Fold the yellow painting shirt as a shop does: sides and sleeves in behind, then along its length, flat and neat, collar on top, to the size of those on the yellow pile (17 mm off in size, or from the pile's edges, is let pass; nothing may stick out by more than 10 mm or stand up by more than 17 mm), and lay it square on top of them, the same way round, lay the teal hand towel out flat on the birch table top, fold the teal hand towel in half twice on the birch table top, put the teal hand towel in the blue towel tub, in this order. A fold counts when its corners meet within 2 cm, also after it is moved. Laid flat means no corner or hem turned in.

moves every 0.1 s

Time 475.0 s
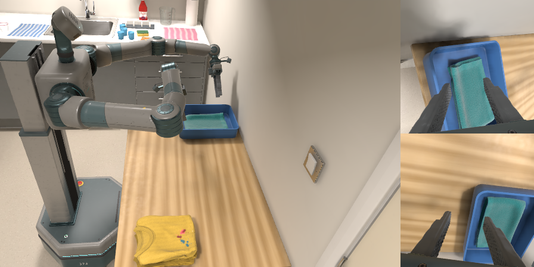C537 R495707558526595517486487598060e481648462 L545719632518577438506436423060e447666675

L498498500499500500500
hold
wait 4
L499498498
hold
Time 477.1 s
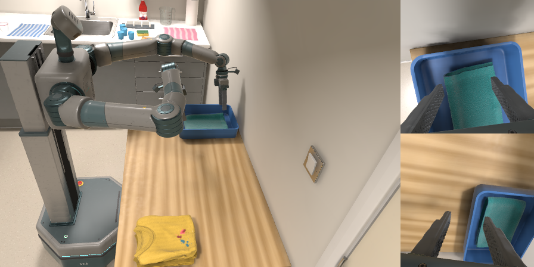C537 R495708558526595517486487598060e481648462 L551728615513597479511478403088e460655653

L503514487511500501500
L502517488509500501500
L502518489508500501500
L502519490508500501500
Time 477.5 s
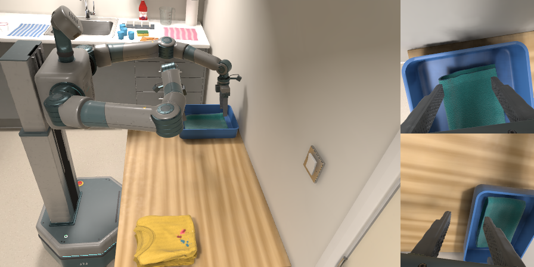C537 R495707558526595517486486598060e481648462 L552733611512599491512490401088e464656645

L501518491508499501503
L500517493508499501500
L500515496508500501500
L499514498
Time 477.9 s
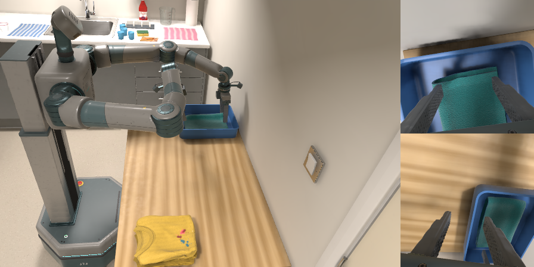C537 R495707558526595517486486598060e481648462 L553740608510599501513499401091e466659637

L499512499
L498511501e503507492
L499510501
L499509500
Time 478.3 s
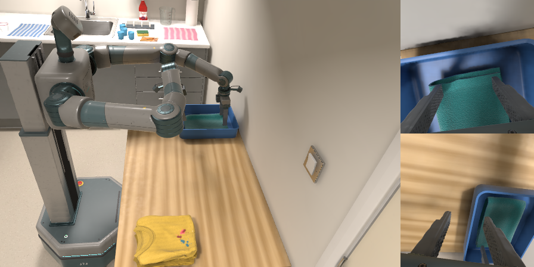C537 R495708558526595517486486598060e481648462 L553744608510599503512502401091e467661635

L498509500500500500503
L498508500
L498508500
L498507500
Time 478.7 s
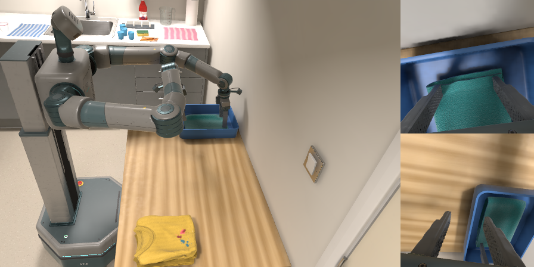C537 R495707558526595517486486598060e481648462 L553748608510599503512502401094e467663635

L498507501
L499505501
L499504501
L498503501
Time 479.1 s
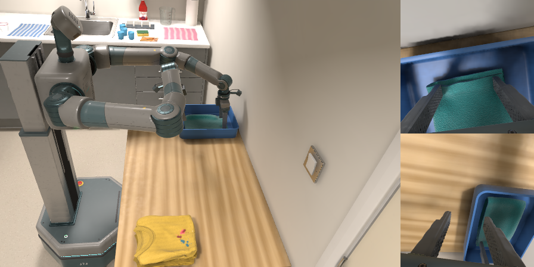C537 R495707558526595517486486598060e481648462 L553750608510599503512502401094e467664634

L498502501500500500504
hold
L498502502500500500504
L498501503
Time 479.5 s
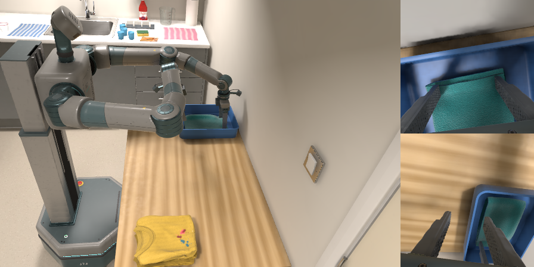C537 R495707558526595517486486598060e481648462 L553750609510599503512502401101e467664635

L498501503500500500504
L498501503
L498501503
hold
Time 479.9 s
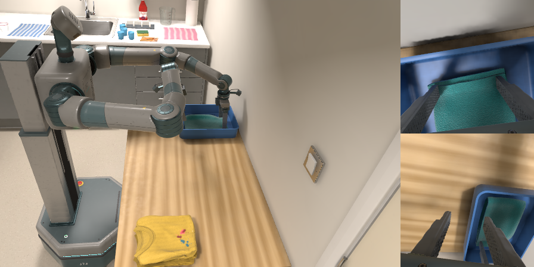C537 R495707558526595517486486598060e481648462 L553750609510599502512501401105e467664635

hold
hold
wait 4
L498500503501500500504
L498500504501500500508
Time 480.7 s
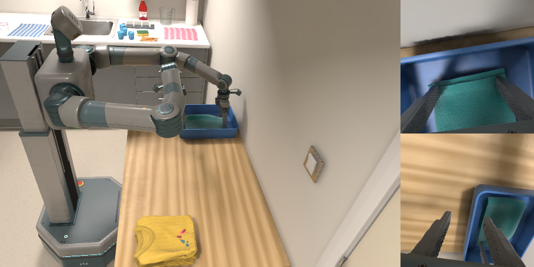C537 R495707558526595517486486598060e481648462 L553750610510599502512501401109e467664636

L498500504
L498500504
hold
hold
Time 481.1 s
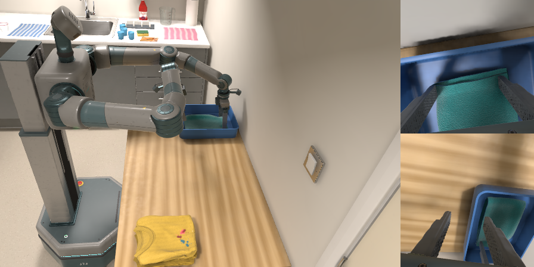C537 R495707558526595517486486598060e481648462 L553750611510599503513501401114e467664636

hold
hold
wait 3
L498496502500500500497
L498491502
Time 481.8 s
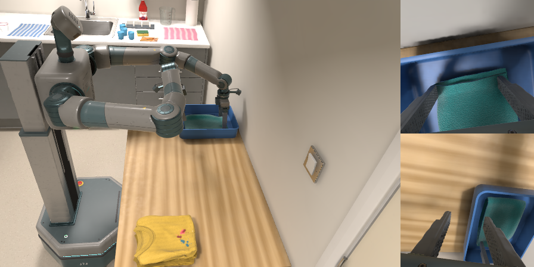C537 R495707558526595517486486598060e481648462 L552749611510599502513501401111e467664636

L498487502
L498485501500500499497
L498483500499500499500
L498481500498500500493
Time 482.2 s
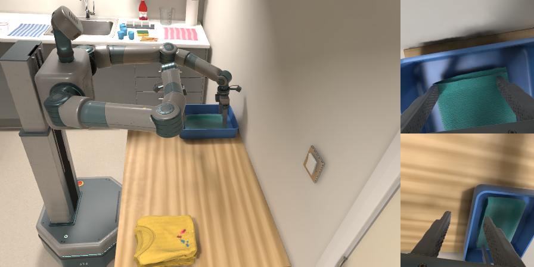C537 R495707558526595517486486598060e481648462 L552745611511599502512500401101e466662639

L498479501495500499500
L497476503491500499492e495492514
L495474506489501498500
L493471508487501498491
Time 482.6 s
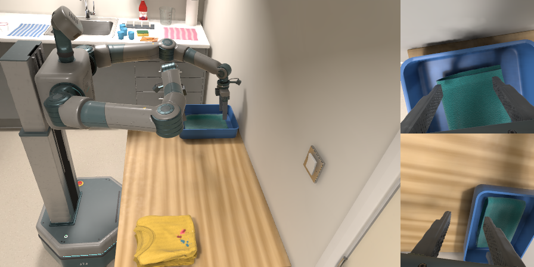C537 R495708558526595517486486598060e481648462 L552737613512599492512490401084e464658644

L492471511487501498500
L492470513487501498491
L492474513487501498500
L492477513487500498497
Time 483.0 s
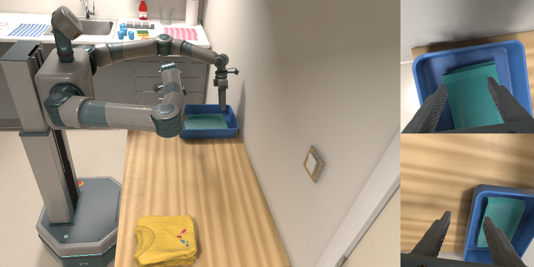C537 R495707558526595517486486598060e481648462 L550727617514596476511475404072e459656656

L492482512487500498500
L493485512488500498497
L493487512489501498500
L494487512489501499497
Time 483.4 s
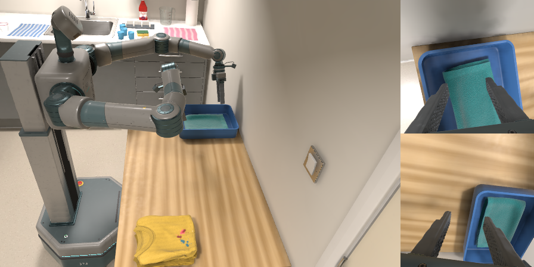C537 R495707558526595517486486598060e481648462 L548722622516591463509461408066e454657665

L494488513489501499500e492506511
L494489513488501498497
L494490513488501498500
L493492513488501498497
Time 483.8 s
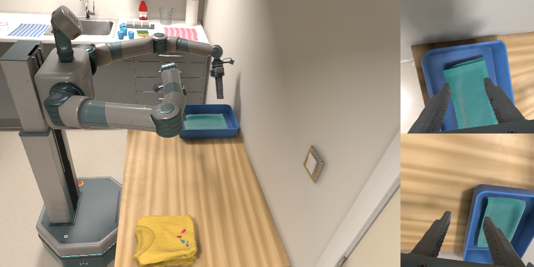C537 R495707558526595517486486598060e481648462 L546719626516585450508448415060e450660670

L494493514489500498500
L494495513489500498500
L496496509
L497498504
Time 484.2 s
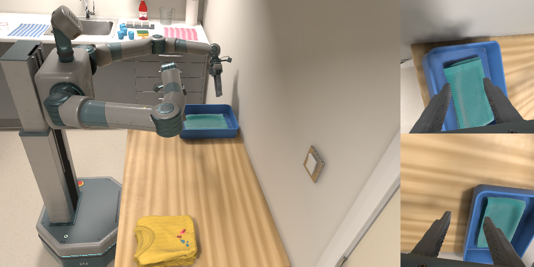C537 R495707558526595517486487598060e481648462 L545718631518579441507439421060e447664675

hold
hold
R498498494 L493492500502500500500
R497497489 L487485501505499500500
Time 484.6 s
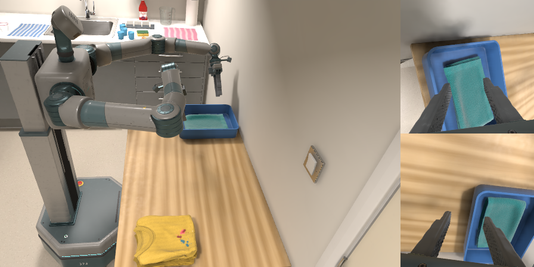C537 R495707557526595517486487598060e481648462 L544717631518579441507440421060e447664675

R495496483 L482480502507499499500
R494495480501500500500 L480479501508499499500
R494495477 L479481501507499499500
R495495475 L478483501507499499500e484481514
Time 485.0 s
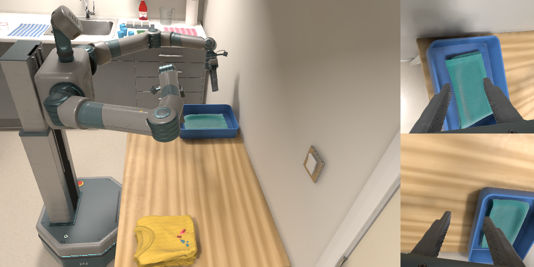C537 R493706551526595518486486598060e479648455 L537710632520584449507447416060e441658682

R494495473 L477485501507499499500
R493495472 L475486501507499499500
R492494470501500500500 L473488501507499499500
R493494470 L473489500507499499500
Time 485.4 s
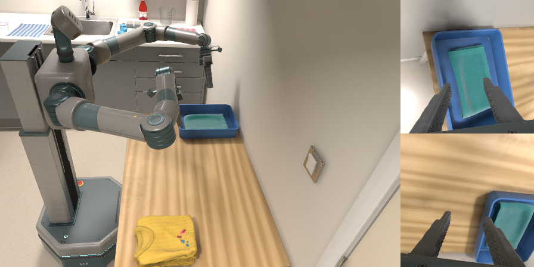C537 R491704541526595518486485598060e476648446 L529706633522587457508454412060e434651688

R493494469 L472490500507499499500
R493494470 L471491500506500499500
R493494470501500501500 L469491500506500499500
R493494471 L467491500506499500500
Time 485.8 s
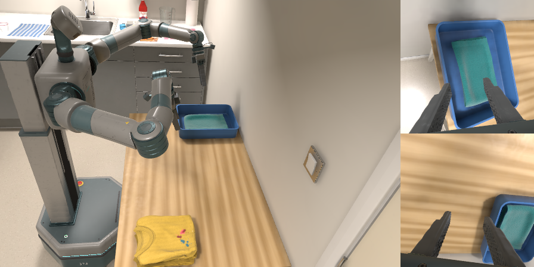C537 R488702531526595520486484598060e470649435 L519703633524590464508461408060e427648693

R493495472 L465491499506499499500e480488511
R493495473 L464492498507499499500
R494495475 L463493499506499499500
R495495477500500500500 L462494499506499499500
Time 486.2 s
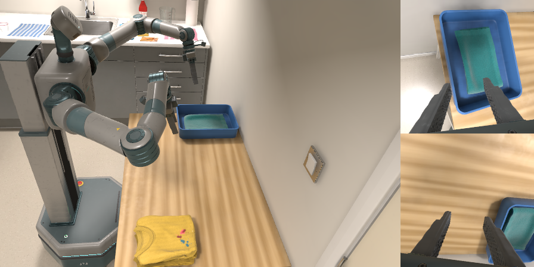C537 R486701522525595520486483598060e464649426 L507700633526592471509468406060e418644698

R495496480 L460497499506499500500
R496497483 L461498498506500500500
R497497489 L472499498505500500500
L486498499
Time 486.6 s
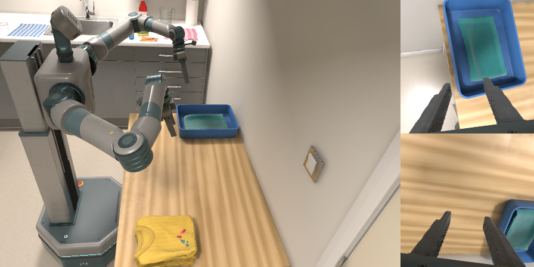C537 R485700517525595520485483597060e460650420 L495700633527594478509474404060e411643702

hold
hold
hold
hold
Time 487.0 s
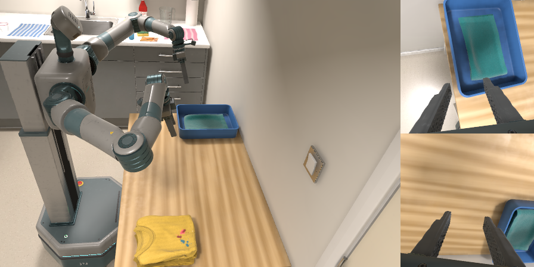C537 R485700517525595520486483598060e459650420 L495700633527594478509475404060e411643702

hold
hold
R499499499
hold
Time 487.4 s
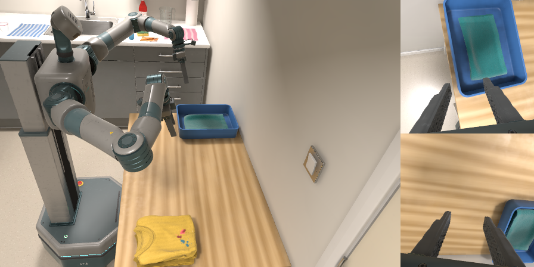C537 R485700516525595520486483598060e460650420 L495700633527594478509475404060e411643702

hold
hold
hold
hold
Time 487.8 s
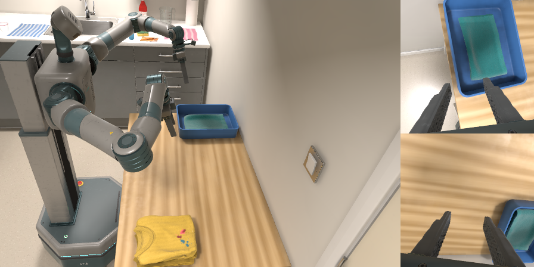C537 R485700516525595520486483598060e459650420 L495700633527594478509475404060e411643702

done
